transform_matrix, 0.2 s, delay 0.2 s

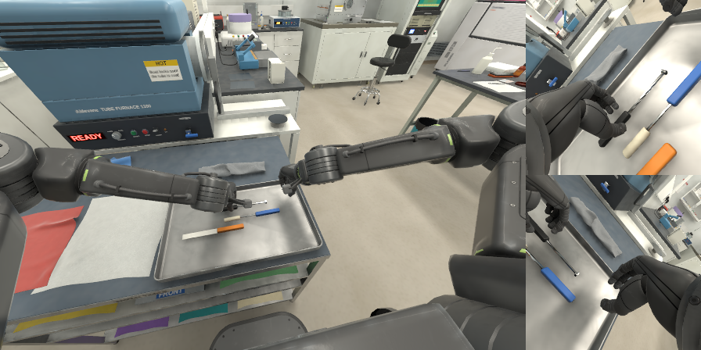R 460 -157 80, 0 0 -100, 98 21 0, 28, tips 12 19 104, 18 59 105, 3 60 105, -11 60 102, -24 61 91. L 470 20 34, 0 0 -100, -98 20 0, 26, tips 13 -20 105, 18 -59 106, 3 -59 105, -10 -60 103, -23 -62 92. Base. Camera 133 -16 506, 68 -13 -72, -19 -98 0
right matrix: -0.207 0.978 0.000 0.460 0.978 0.207 0.001 -0.157 0.001 0.000 -1.000 0.080; gripper: 0.028; thumb: 0.012 0.019 0.104; index: 0.018 0.059 0.105; middle: 0.003 0.060 0.105; ring: -0.011 0.060 0.102; little: -0.024 0.061 0.091
left matrix: -0.195 -0.981 -0.002 0.470 -0.981 0.195 0.001 0.020 -0.001 0.002 -1.000 0.034; gripper: 0.026; thumb: 0.013 -0.020 0.105; index: 0.018 -0.059 0.106; middle: 0.003 -0.059 0.105; ring: -0.010 -0.060 0.103; little: -0.023 -0.062 0.092
base: 0.000 0.000 0.000

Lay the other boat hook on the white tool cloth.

right little: -0.023 0.062 0.091
left matrix: -0.195 -0.981 -0.002 0.472 -0.981 0.195 0.001 0.020 -0.001 0.002 -1.000 0.017; index: 0.018 -0.059 0.105; ring: -0.010 -0.059 0.103
